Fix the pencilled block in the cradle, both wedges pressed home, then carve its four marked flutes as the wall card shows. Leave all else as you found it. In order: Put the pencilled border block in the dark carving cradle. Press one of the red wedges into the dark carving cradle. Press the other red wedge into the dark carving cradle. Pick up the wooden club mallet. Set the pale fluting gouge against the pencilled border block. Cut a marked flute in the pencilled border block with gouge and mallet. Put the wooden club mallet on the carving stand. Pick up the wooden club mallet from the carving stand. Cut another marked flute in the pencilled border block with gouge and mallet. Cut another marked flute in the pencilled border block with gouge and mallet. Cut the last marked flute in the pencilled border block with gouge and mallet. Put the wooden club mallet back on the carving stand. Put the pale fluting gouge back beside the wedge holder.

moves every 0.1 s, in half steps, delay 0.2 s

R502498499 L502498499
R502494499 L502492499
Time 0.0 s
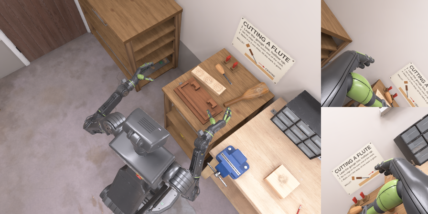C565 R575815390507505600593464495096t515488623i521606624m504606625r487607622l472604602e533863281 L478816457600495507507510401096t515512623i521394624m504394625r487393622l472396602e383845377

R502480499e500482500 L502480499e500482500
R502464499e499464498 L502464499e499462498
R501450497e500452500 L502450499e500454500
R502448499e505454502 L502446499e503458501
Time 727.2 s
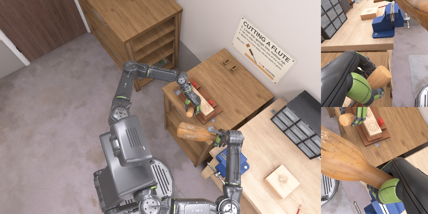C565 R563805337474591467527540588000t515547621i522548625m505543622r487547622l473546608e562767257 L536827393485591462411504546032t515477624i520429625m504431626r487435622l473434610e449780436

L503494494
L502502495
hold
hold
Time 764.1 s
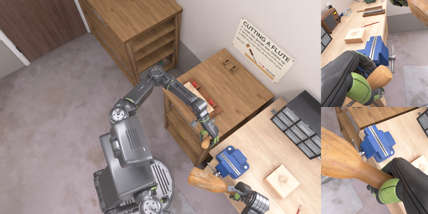C565 R576796272471590468534541585000t514547620i521545623m505543621r487547622l473547608e543765206 L553810341483592464413503549032t516477624i522429625m504430625r487435621l473433609e486774423

L496498502t502464487r501504499
hold
hold
B501500503
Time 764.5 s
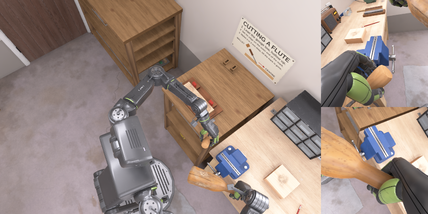C565 R576796273471590468534541585000t514547620i521545623m505543621r487547622l473547608e544765207 L553810341483592464413503549032t515477624i522429625m504430625r487434621l473433609e486774423

B505499512
B511497525
B517496540
B521495552
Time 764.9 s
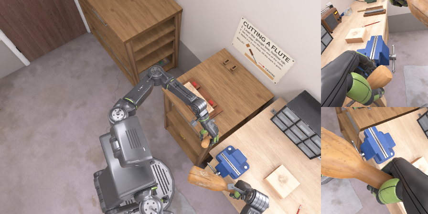C565 R577796274472590467533541585000t514547621i521545623m505543621r487547622l473547608e546765208 L553810342483592464412503548032t515477624i522429625m504430625r488434621l473433609e485774424

B526494562
B529493568
B531494573
B531494576
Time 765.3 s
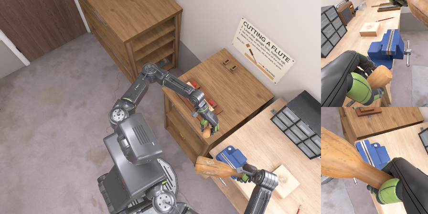C565 R589796295477590463520541589000t514547620i521545623m505543621r487547622l473547608e568765225 L556810358488592462406502534032t515477624i522429625m504430625r488434621l473433609e476774429

B530494574
L494496501 B528494568
B526494562
B521495552
